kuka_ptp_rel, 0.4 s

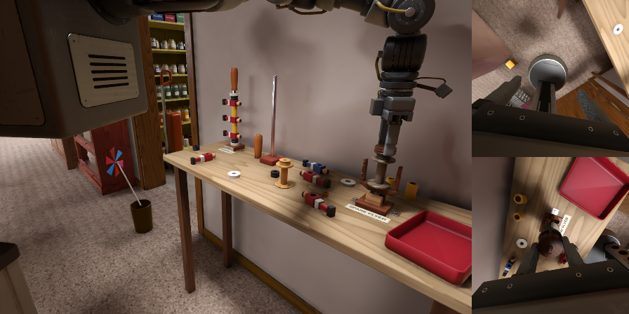R joints 102 20 107 93 69 10 -107, 379 -639 902, 0 -1 -100, -99 11 0, 45. L joints 137 3 -106 133 -47 26 -137, 314 38 1068, 0 0 -100, 0 -100 0, 110. Torso joints 715. Camera -251 -378 1081, 93 15 -33, 16 -99 -1

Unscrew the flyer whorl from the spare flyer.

R: PTP_REL {A1 -0.59, A2 -0.09, A3 -1.08, A4 -0.30, A5 1.65, A6 -0.44, A7 -43.26}
R: GRIP(35.4)
L: PTP_REL {A1 0.06, A2 0.09, A3 0.03, A4 0.02, A5 0.00, A6 0.07, A7 -0.02}
